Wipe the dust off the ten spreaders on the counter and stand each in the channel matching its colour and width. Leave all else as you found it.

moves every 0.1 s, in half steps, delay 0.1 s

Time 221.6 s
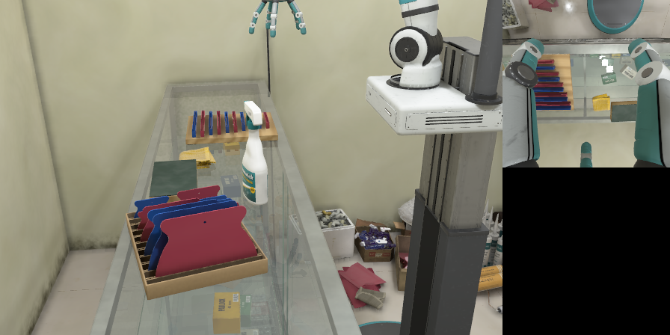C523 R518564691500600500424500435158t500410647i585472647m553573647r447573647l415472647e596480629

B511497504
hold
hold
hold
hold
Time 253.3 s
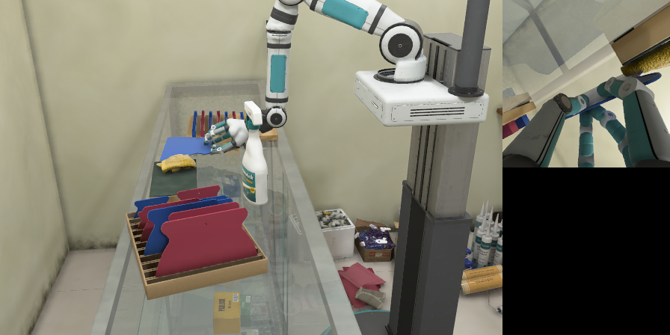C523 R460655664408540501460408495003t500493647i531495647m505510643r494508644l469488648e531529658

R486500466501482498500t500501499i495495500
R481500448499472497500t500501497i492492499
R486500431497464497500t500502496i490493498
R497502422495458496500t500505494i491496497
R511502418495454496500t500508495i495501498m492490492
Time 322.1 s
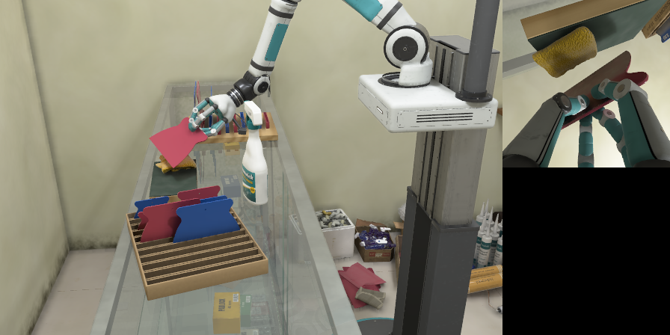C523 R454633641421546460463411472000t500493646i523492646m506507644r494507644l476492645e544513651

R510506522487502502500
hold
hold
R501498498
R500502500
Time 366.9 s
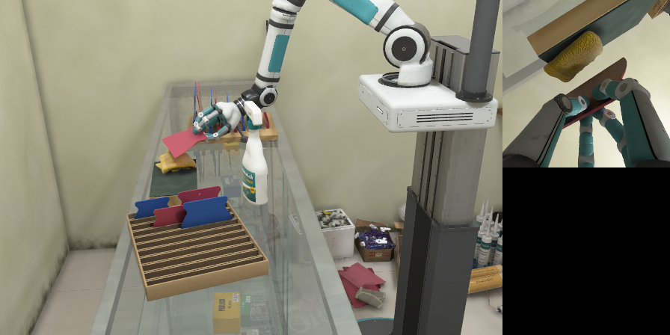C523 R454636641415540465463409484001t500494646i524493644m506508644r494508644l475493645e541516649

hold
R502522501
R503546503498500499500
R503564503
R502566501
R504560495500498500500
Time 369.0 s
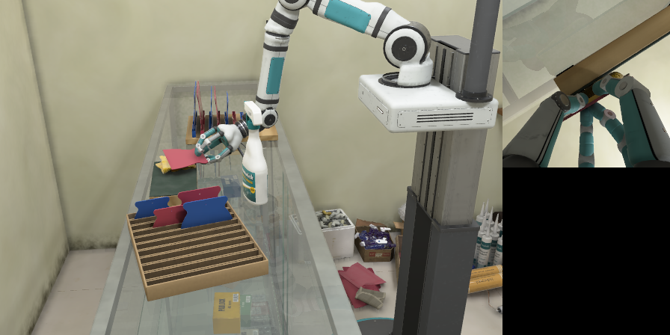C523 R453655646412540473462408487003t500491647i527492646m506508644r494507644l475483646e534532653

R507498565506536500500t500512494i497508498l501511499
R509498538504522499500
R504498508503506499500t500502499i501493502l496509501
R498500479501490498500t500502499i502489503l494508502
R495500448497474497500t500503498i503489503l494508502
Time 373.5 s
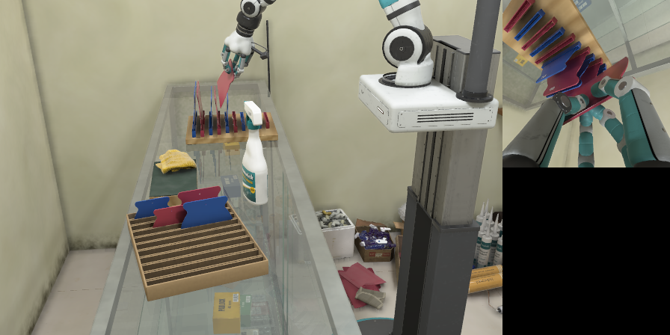C523 R482601708474593527404477484001t500492646i525489645m506507644r495507644l474492646e570491647

R515546612479508468500
R501554603480506477500
R491560594481504486500
R485558581486504491500
R483552568489502496500
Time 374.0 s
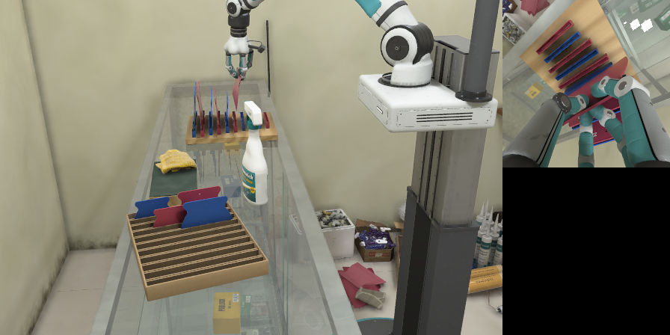C523 R484615735497600509400498492001t500492646i525489645m506507644r495507644l474492646e555515669

R484538550492500499500
R489526534496500501500
R495512517499500502500
R500502506
hold
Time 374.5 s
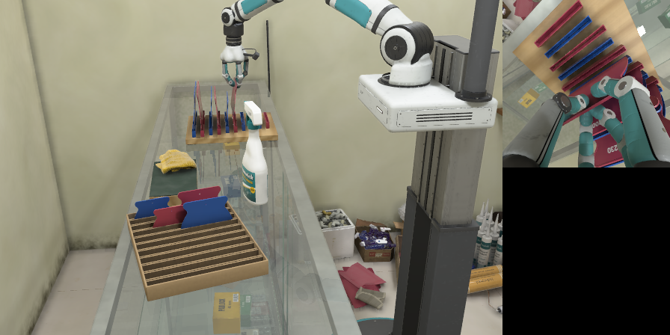C523 R480623745498600503400499492001t500492646i525489645m506507644r495507644l474492646e551527677

hold
hold
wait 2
R504496495
hold
hold
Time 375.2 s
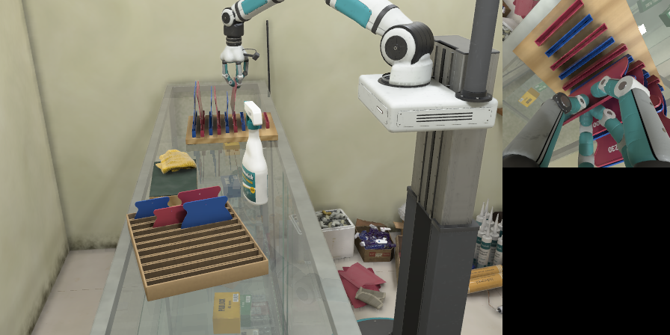C523 R480623745498600504400498492001t500492646i525489645m506507644r495507644l474492646e552527676

hold
R514508494498500506500
R526518491498502512500
R533520489498504514500
R530518491498504514500
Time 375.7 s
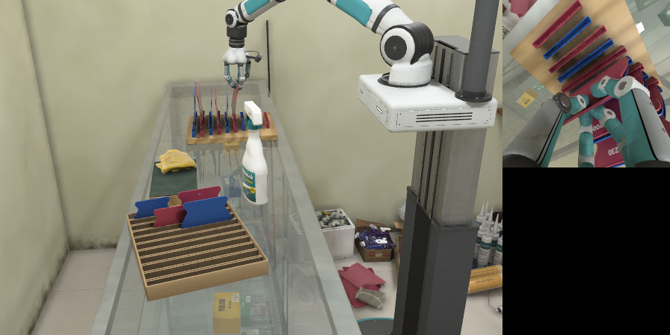C523 R483626744493600503400493493001t500492646i525489645m506507644r495507644l474492646e555522676

R517520493
R504524495
R495526496
R492524498
R484518497
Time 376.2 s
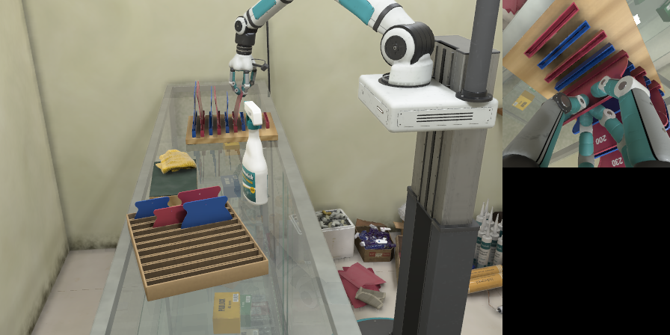C523 R485633743488599502401488495001t500492646i525489645m506507644r495507644l474492646e555523677

R478516495501500503500
R481518494i502502502l499499501
R489516496502500501500l498498502
R496510499i502502502l497498502
R501502498i503503502
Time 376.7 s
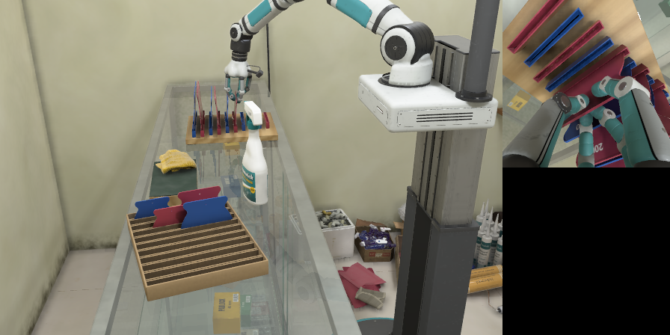C523 R480637743488599503401488495001t500492646i526490646m506507643r495507643l472491647e552528678

Ri503504501l500500499
Ri503505500l501501499
Rt500496499i508500500m503507503r497505500l494499499
Rt500492500i506500499r496505500
Rt500492500i506499499l493498500
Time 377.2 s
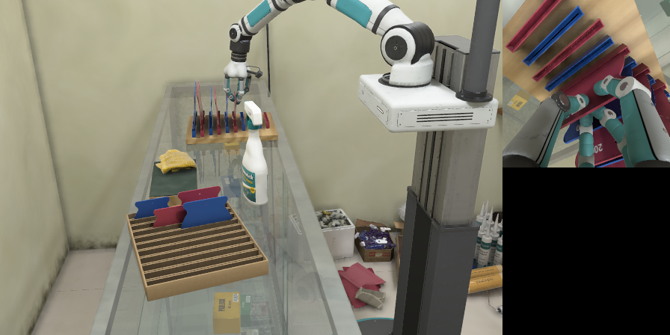C523 R480638743488599503401488495008t500489646i532490647m508511645r493510643l468490647e552528678

Rt500493500i506498499r496505500l492497500
Rt500499501i509496501m501501501r496505502l492497500
Rt500501501i508496501r498502503l493498500
Rt500502500r501499501
Rt500502500r502498501
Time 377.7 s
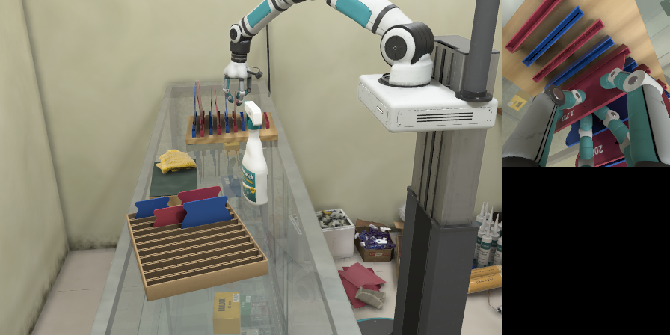C523 R480638743488599503401488495017t500485647i542486647m510514647r490514645l458486647e552528678

Rt500501500
Ri501500499
Rr500500501
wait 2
R504476499500496500500
R506452494500490500500
R503440465501484496500
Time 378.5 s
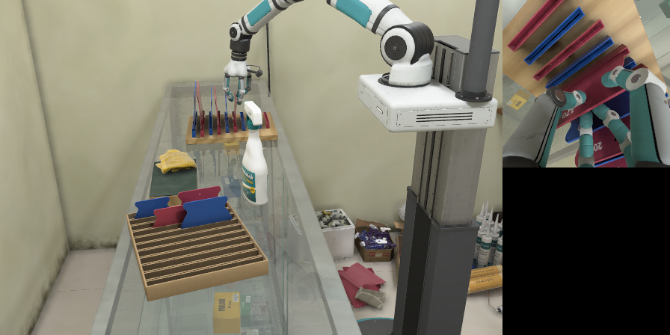C523 R480633743488599503401488491016t500486647i543486646m510514647r490513647l457486647e553525677

R498444428501476492500
R490458392499466489500
R488474371498460487500
R487488362496460486500
R487494362498460487500
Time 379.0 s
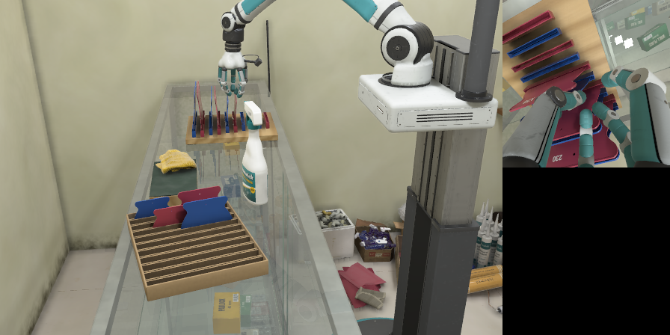C523 R478624715497600499407497462016t500486647i543486646m510513647r490513647l457486647e552512663

R487498362497462489500
R486500359497466491500
R483502360496468492500
R483504362495468494500
R483504362495466494500
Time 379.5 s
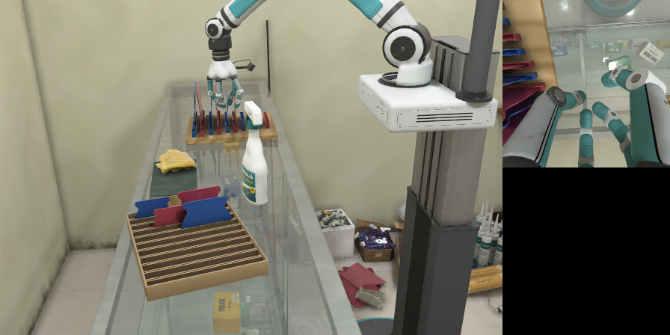C523 R473625678506600498424503435016t500486647i543486646m510513647r490513647l457486647e549507647

R485504361497466495500
R487506362499466496500
R487506362499466496500
R489504362499466496500
R491504361499466497500
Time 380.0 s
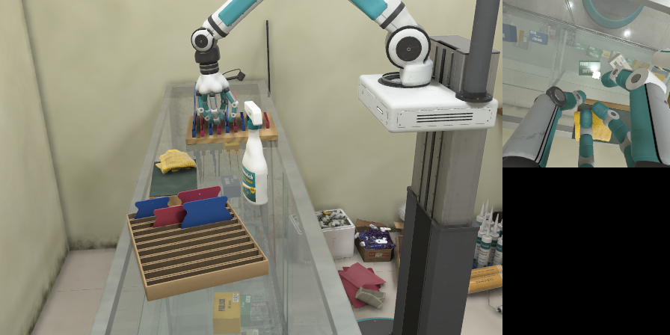C523 R469627641511599501449506414016t500486647i543486646m510513647r490513647l457486647e545506630

R493506362499466497500
R495506362498466499500
R497506363498468499500
R499504363498468499500
R501504364497468501500
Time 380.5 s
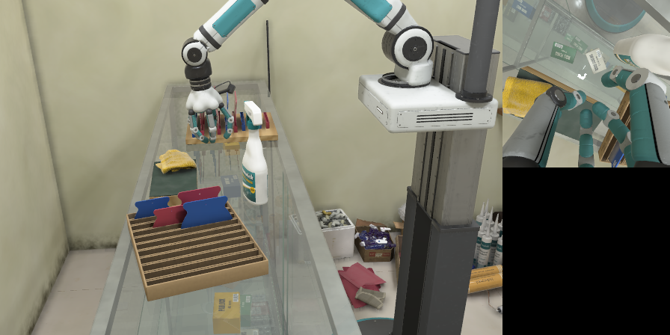C523 R468629604512599504477506403016t500486647i543486646m510513647r490513647l457486647e543508613

R503506365497468503500
R504506363497466503500
R505506363498466506500
R507506366498464508500
R509506366499462508500
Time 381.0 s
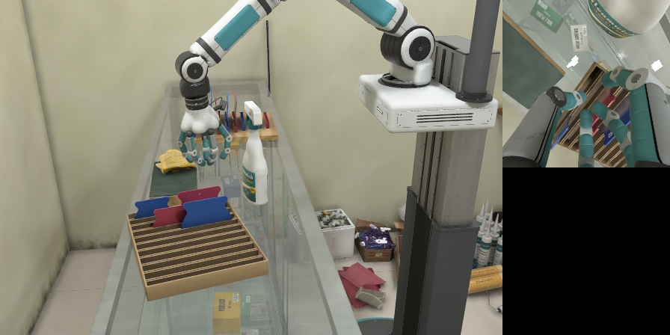C523 R468631567506600506509505401016t500486647i543486646m510513647r490513647l457486647e544513596

R511510373499462510500
R511514386499466510500
R510524423498476508500
R506530460499488504500
R501520490497496501500
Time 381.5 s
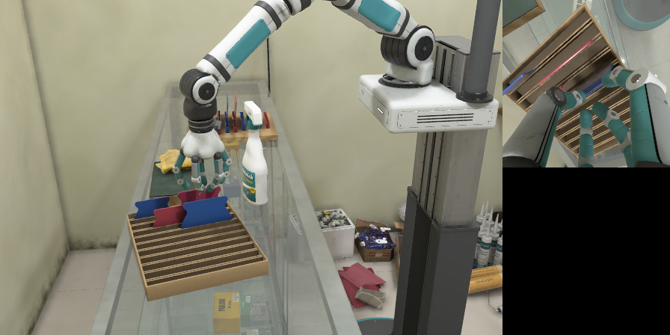C523 R470636541498600507533507406016t500486647i543486646m510513647r490513647l457486647e545520583

R502506501497498501500
hold
hold
hold
hold
R503498505
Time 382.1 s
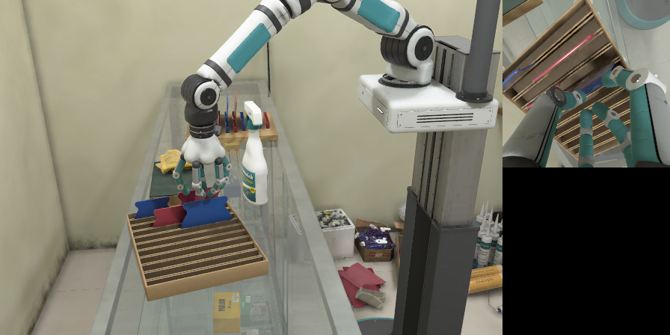C523 R470638541498600506534506406016t500486647i543486646m510513647r490513647l457486647e545520583

R502498507
hold
hold
hold
R503512503502500501500
R504526501
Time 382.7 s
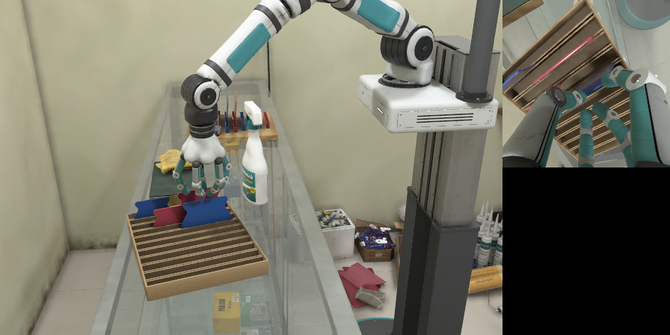C523 R469638542497600506534506406016t500486647i543486646m510513647r490513647l457486647e544520583

R504534501
R501532503
R503528503
R503522503500500500500
R503514503
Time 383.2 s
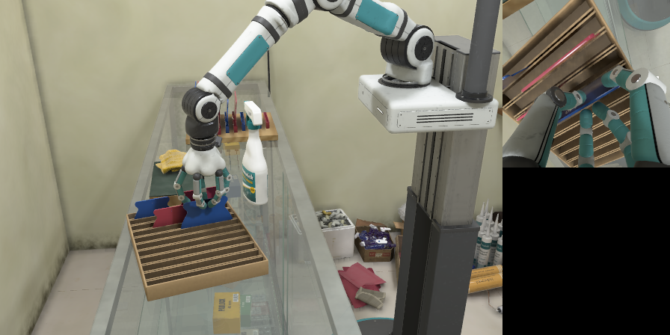C523 R470646542497600507534507406016t500486647i543486646m510513647r490513647l457486647e542525581

hold
hold
hold
Rt500508499i494502502m493490494r507490494l507502501
Rm492489493r508490493
Ri493502501m493490493r508490493l508502501
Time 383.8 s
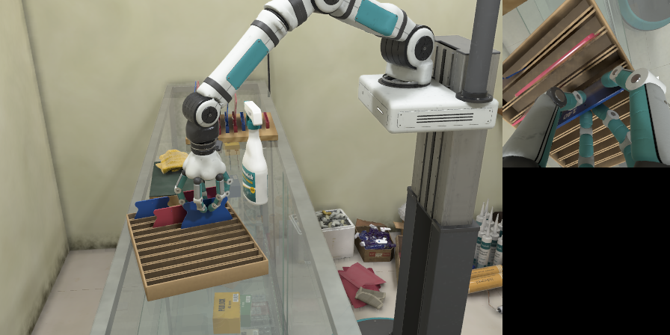C523 R470648542498600507534507406006t500490646i541487647m507509644r493509644l460487648e542525581

Rt500504498i491503499m492491492r508491492l509503499
Rt500507497i490503499m492491492r508491492l509503499
Rt500510495i492503499m492491492r508491492
Rt500512494i492503498m491491492l509503498
Rt500513493i491505498l510504498
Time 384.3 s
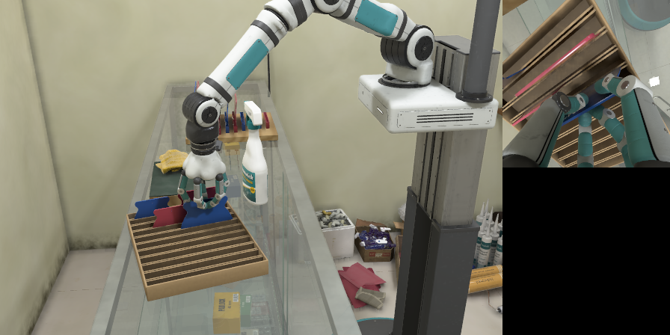C523 R470648542498600507534507406000t500491647i529490647m506505642r494505642l471490647e542525581

Rt500514492i491505497m491492492r509492492l510505497
Rt500515491i493506497l506505497
Rt500515490i497505497l501505497
Rt500514489i501505498m491490491r509490491l495504498
R501492503
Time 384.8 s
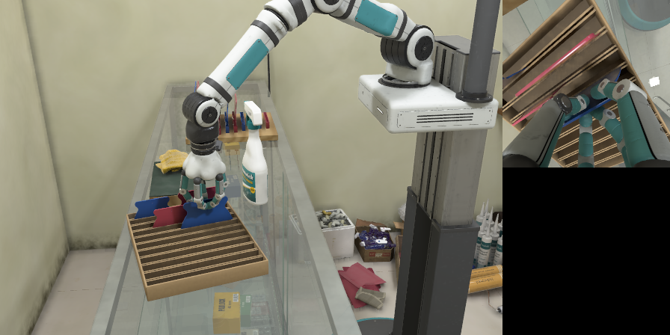C523 R470648542498600507534507406000t500494646i523492645m506507643r494507643l478492645e542525581

R501472503
R503448503
R503428503
R501420504497502503500
R491406514489514515500
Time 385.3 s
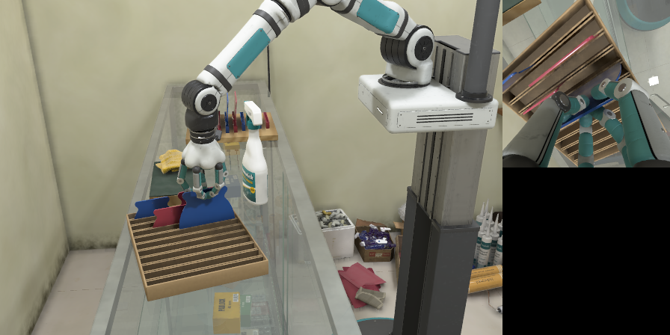C523 R470636542497600507534507406000t500493645i523492645m506507643r494507643l475492644e546518583

R480394531481528528500
R472400562480538536500
R465420590484544539500
R457450608486546538500
R453474617487544536500
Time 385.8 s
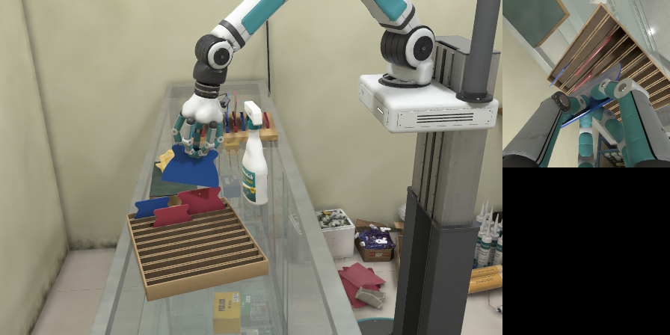C523 R462613556469595497503498400000t500493645i523492645m506507643r494507643l475492644e558498598

R453496623480544531500
R456510625472542529500
R462522628466542527500
R468530628462542526500
R477536625457540524500
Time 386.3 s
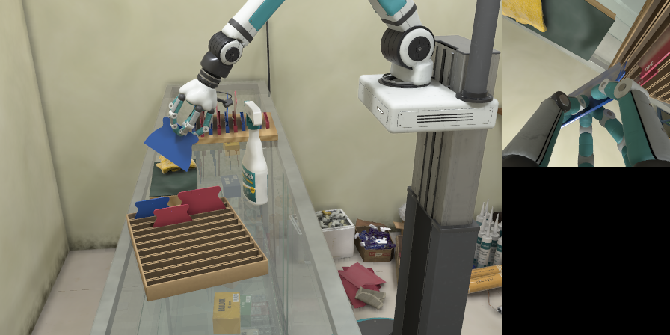C523 R449615588444582493468471410000t500493645i523492645m506507643r494507643l475492644e558495611

R487540620455538523500
R496542618453536523500
R506546615453534523500
R516552608449530524500
R526554598447526523500
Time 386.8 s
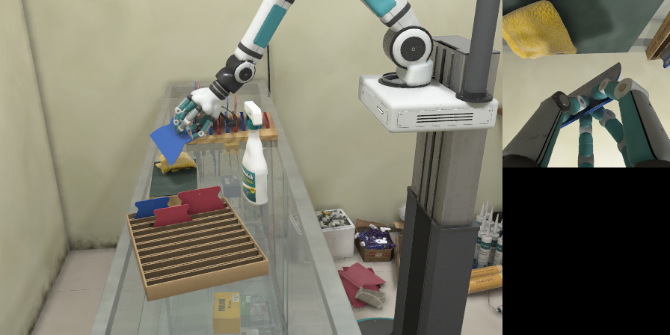C523 R446626618425564484454431445000t500493645i523492645m506507643r494507643l475492644e548502627

R529552587450522520500
R529546574455516517500
R525534554464510514500
R518522537474506509500
R509508518488504505500
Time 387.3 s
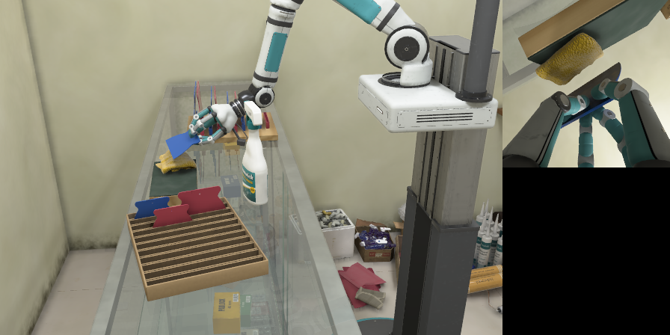C523 R453638637413543474460410485000t500493645i523492645m506507643r494507643l475492644e540516644

R505502506497502503500
R503498499
hold
hold
hold
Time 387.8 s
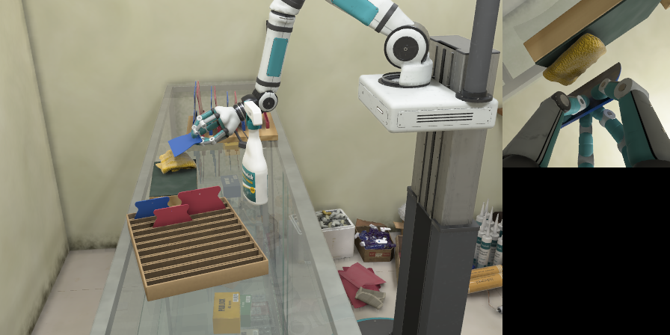C523 R453639639412540474461409488000t500493645i523492645m506507643r494507643l475492644e539517645

hold
R503498499
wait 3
R502520501
R503540499
R503556499
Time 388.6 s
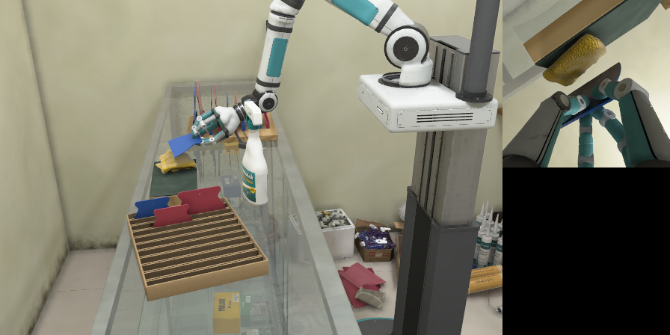C523 R453642639412541474461409488000t500493645i523492645m506507643r494507643l475492644e537520645

R502558501
R505552497498498499500
R507540492498494499500t500501501i505499503l499500503
R510522482499490497500t500501501i507498504l500500502
R515510473499484497500t500503501i509499504l501502502
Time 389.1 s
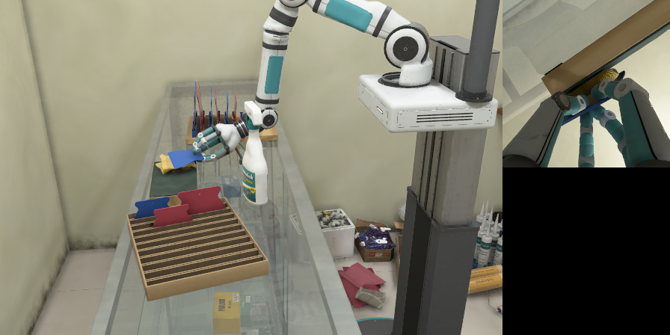C523 R454654637413540471462408488003t500492647i525490646m505508643r494508643l474489646e532531647

R527502460497476497500t500506498i509503502l499505502
R538502453497470497500t500508496i505507500l497508502
R536500459497472497500t500510493i499511497l497509500
R527500473497480495500
R509500492499494496500
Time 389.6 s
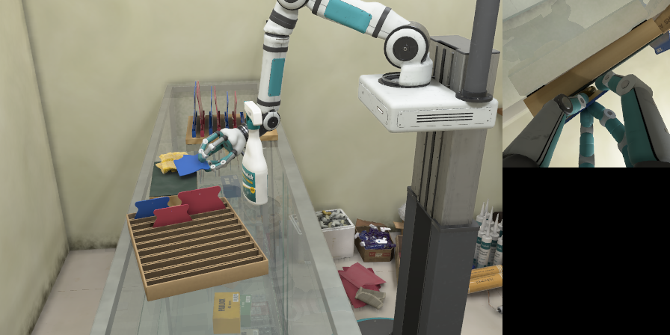C523 R460655627421540453464408483002t500492647i533487648m506507643r495508643l472493648e532531649

R490500512501508498500t500503498l502497498
R473500531502522501500t500504497l501493498
R466502548504532499500t500506495l500492498
R469502566506540500500t500509493l500497498
R476500576506544500500t500511492l500503499
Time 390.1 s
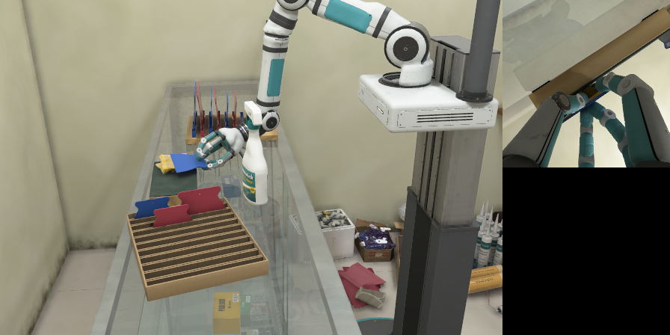C523 R455655634415540466462408487002t500490647i533489648m506507643r495507642l474485645e532531648

R489500576507544498500t500513492i498508498l497509501
R499500571507538498500
R508500555505530497500
R510500535504520499500t500504500i498503499l501508501
R506500508503506499500t500506500i497502499l503511501
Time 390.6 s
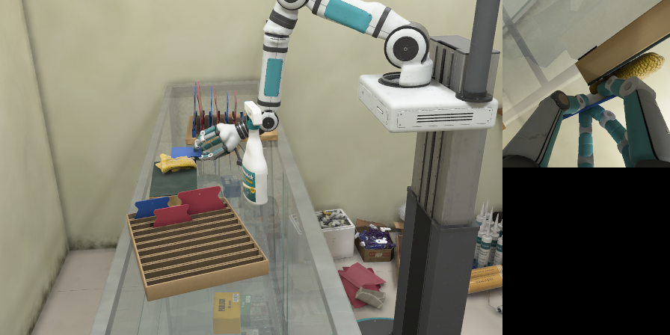C523 R453655652408540496460408495002t500492646i532494646m505508643r494507643l472487646e532531647

R499500483501492498500t500508498i496503498
R495498456499478497500t500509496i495504497l505512498
R496500438497468497500t500509495l507513496
R506500427495460496500t500509493l506512496
R520500423495456496500
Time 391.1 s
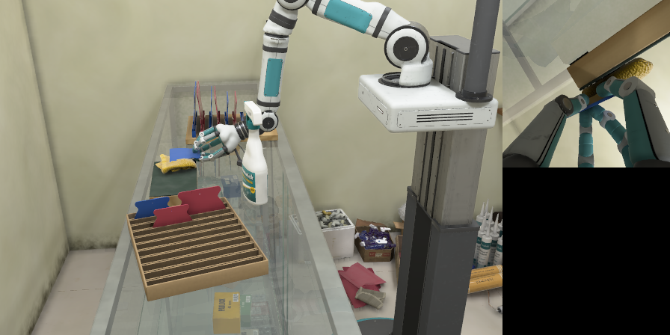C523 R452655643410540482461408491003t500493648i530494646m505509643r494508643l472490648e532531647

R529500427495458496500t500501497l500502498
R533502437495464496500t500502496r509487490l498501498
R527502454495472494500t500503495i498507498l496500498
R522502471497480495500t500506496l496503499
R508500494499494497500t500508497i499509498l496504501
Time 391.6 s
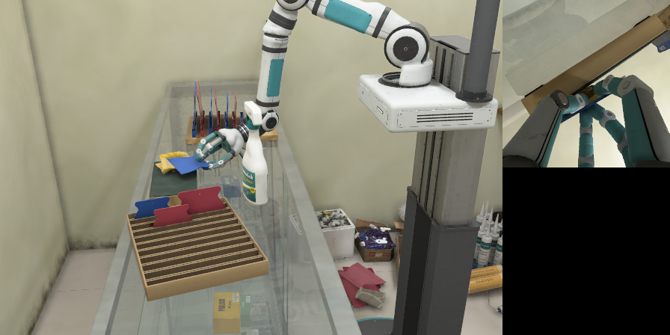C523 R458655627420540454464408483004t500491645i529490646m505508643r494508643l472489645e532531648

R494502513501508498500t500511497l499506502
R481502534503520499500
R474500550504530499500
R473500565504538499500
R479500573507542498500l507499498
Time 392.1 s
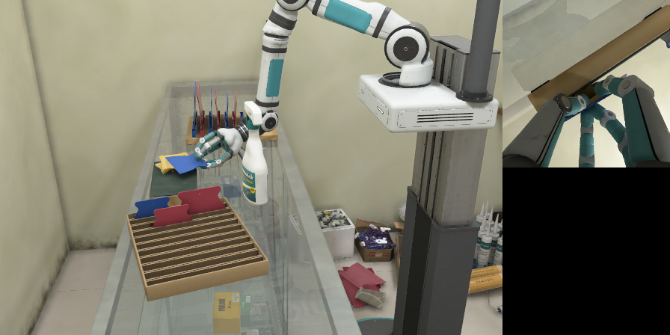C523 R454655634414539467463408487003t500493647i529491645m506509644r494509643l469492648e532532647

R487500574507540498500l510498496
R495500568507538498500i499506499l511500496
R500500552504530499500i498503498l509504495
R502498534504520499500l505510497
R503498518i498501499l501511499
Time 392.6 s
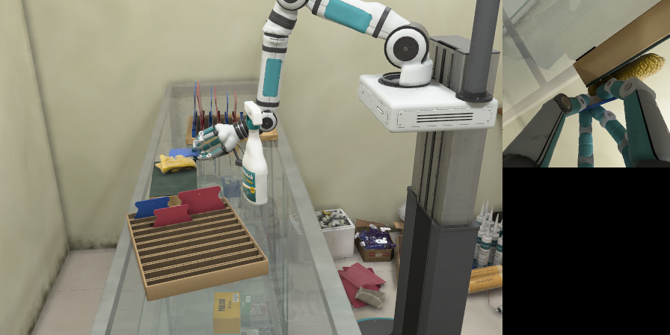C523 R451655651408540496460408495002t500493647i529496644m505510644r494507643l478487645e532531647

hold
Rl493504502
Rl490507502
Rl487506503
R503494499l487506503
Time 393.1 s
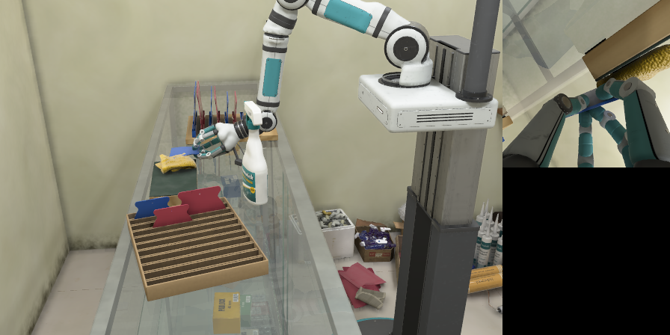C523 R451655653408540498460409495002t500493647i528495644m505510644r493507643l474488646e532531647

R503470499i500502500l491508502
R503442503501500498500l497510500
R511416518507506492500
R524404537512510481500
R540404561518516470500l509499497
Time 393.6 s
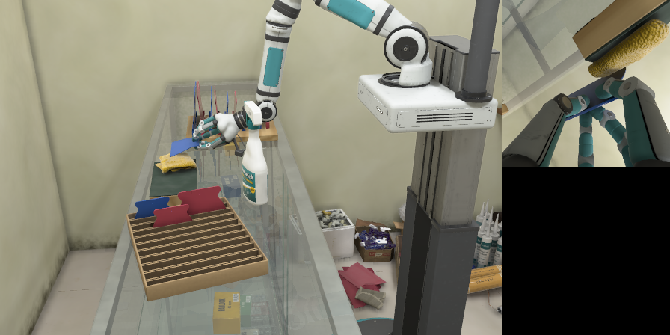C523 R453642655410544502456411493001t500494647i528494644m505508643r494508643l466492649e541514644

R555412578522518463500l513498496
R565416588521518460500l515497495
R565416592518514462500l514501495
R565422594515512461500l507504497
R565430594511510459500i499501500l498507500
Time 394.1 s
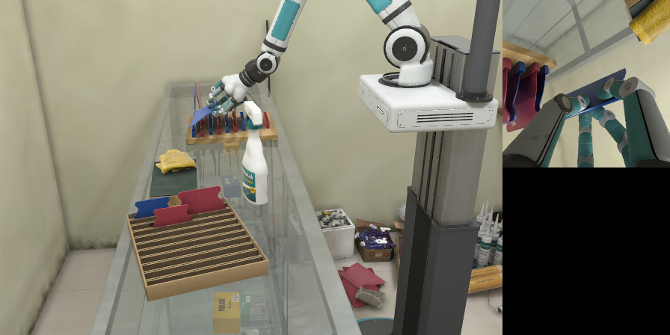C523 R468620677431568523428431487001t500493647i528495644m505508643r494506643l482488644e566491641

R564440596506506460500
R569448601504504459500
R572462611499504458500l486502504
R570478618493506456500l484505505
R556502622488504458500l484505504
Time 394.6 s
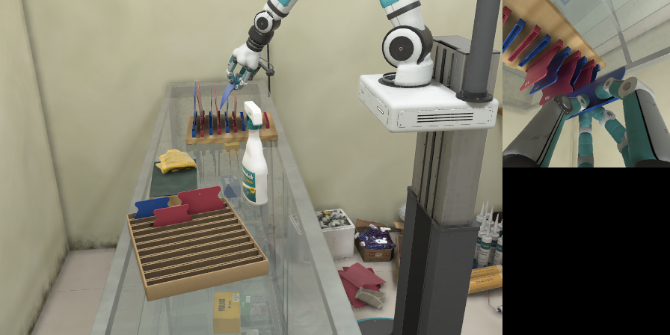C523 R487608703461588528408463489001t500493647i528494645m505508643r494507643l476490646e576488644

R541524624482502463500l485506503
R520546622477500472500l491506500
R502562614477498480500l500506498
R490568599481496488500
R486564586484496491500
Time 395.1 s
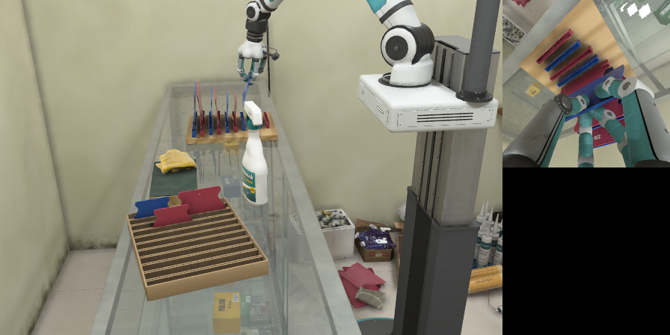C523 R493619734486599510401487493001t500493647i528493645m506508643r494507643l464492648e563506668

R486548563489498494500
R489532541
R494514519499500502500
R501504504
hold
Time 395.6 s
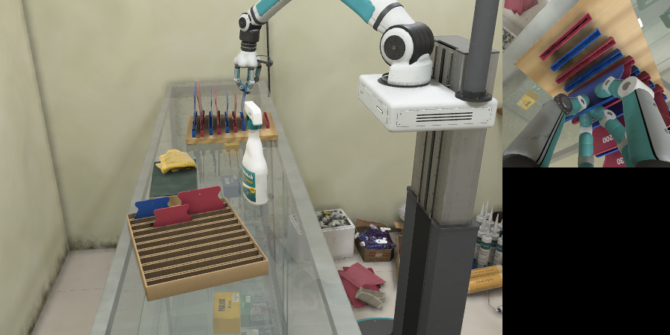C523 R490629746489599502401490492001t500493647i528493645m506508643r494507643l464492648e558520677

hold
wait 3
R501496496
hold
hold
hold
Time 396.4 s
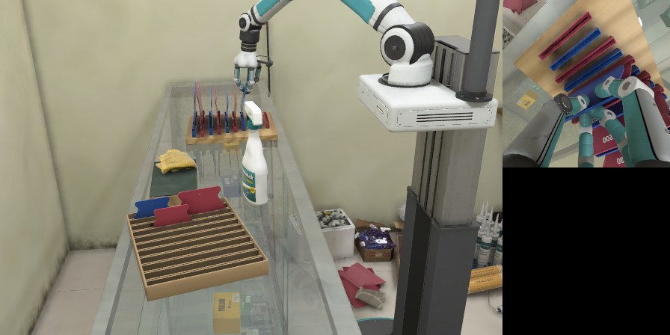C523 R490629746489599503401489493001t500493647i528493645m506508643r494507643l464492648e558520677

R512510489504496501500
R519524481508494501500
R512528483
R501524492
R496526499
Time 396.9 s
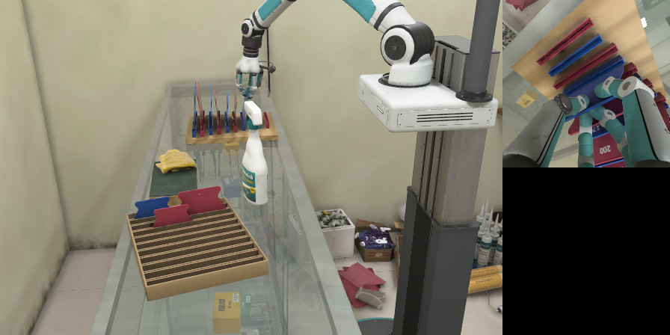C523 R492634743489599506401490489001t500493647i528493645m506508643r494507643l464492648e558519676

R494526498
R490522497
R487516496502498501500
R489518496
R493518496
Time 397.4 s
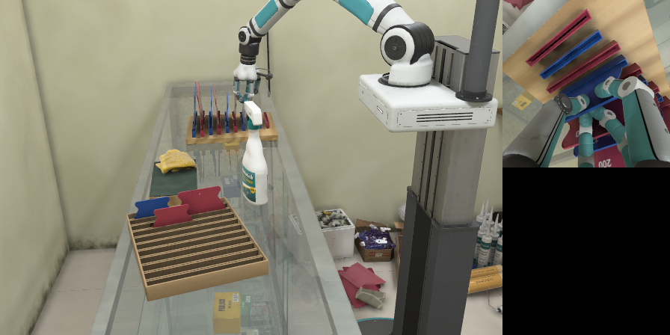C523 R489641743489599506401490489001t500493647i528493645m506508643r494507643l464492648e555523678

R497510497
hold
hold
Rt500496499i507498499m504505503r498503499l493498500
Rt500492500i506498498r496505500l491497500
